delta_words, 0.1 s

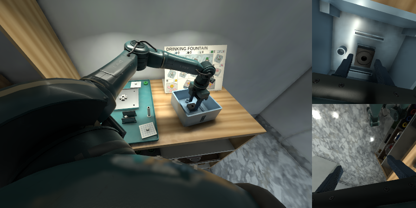R 396 163 -90, 0 100 0, -73 0 69, 110. L 217 430 423, 0 100 0, 28 0 -96, 53. Base. Head 43 46. Camera 483, 0 71 70, 100 0 0

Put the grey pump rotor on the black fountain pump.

R right 0 L left 27 up 41 near 5 ccw 6 B500500500
